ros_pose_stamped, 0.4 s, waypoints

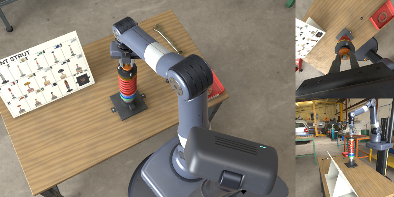R 487 -27 405, 0 0 -100, -63 -77 0, 28. Base. Camera -39 360 1584, 28 -28 -92, -64 -77 4
pose: {position: {x: 0.4866, y: -0.0268, z: 0.4051}, orientation: {x: -0.941, y: 0.337, z: -0.001, w: 0.000}}
gripper: {position: 0.0278}
base: {forward: 0.0000, left: 0.0000, turn_left: 0.000}

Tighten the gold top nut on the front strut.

pose: {position: {x: 0.4865, y: -0.0268, z: 0.4048}, orientation: {x: -0.969, y: 0.246, z: -0.001, w: 0.000}}
